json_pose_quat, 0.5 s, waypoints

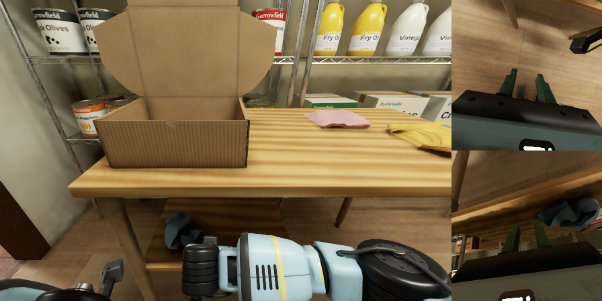R 623 36 512, 64 -5 -77, 8 100 0, 29. L 399 154 581, 18 0 -98, -1 -100 0, 40. Base. Head 0 28. Camera 307 0 1016, 88 0 -47, 0 -100 0
{"right": {"position": [0.623, 0.036, 0.512], "rotation": [0.341, 0.035, 0.939, -0.015], "gripper": 0.029}, "left": {"position": [0.399, 0.154, 0.581], "rotation": [0.000, -0.996, 0.004, -0.090], "gripper": 0.040}, "base": [0.000, 0.000, 0.000], "head": [0.001, 0.491]}

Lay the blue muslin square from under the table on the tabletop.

{"right": {"position": [0.653, 0.069, 0.501], "rotation": [0.333, 0.037, 0.942, -0.013]}}
